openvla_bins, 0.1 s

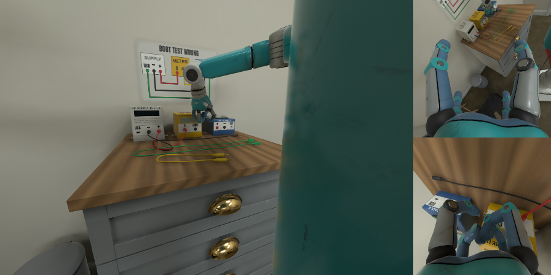R -7 -70 624, 17 76 62, -92 -10 37, 16, tips 0 -15 111, 8 0 74, 0 15 111, -3 0 74. L -328 -257 -99, 20 35 92, 97 -20 -13, 126, tips 0 73 123, 73 0 123, 0 -73 123, -73 0 123. Base. Head -58 13. Camera 156, 0 -97 -23

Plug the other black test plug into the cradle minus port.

148 127 136 127 143 132 32 128 128 128 130 128 127 128 128 128 128 128 128 128 128 128 128 128 128 255 128 128 128 128 128 128 128 128 128 128 128 128 128 128 128 128 128
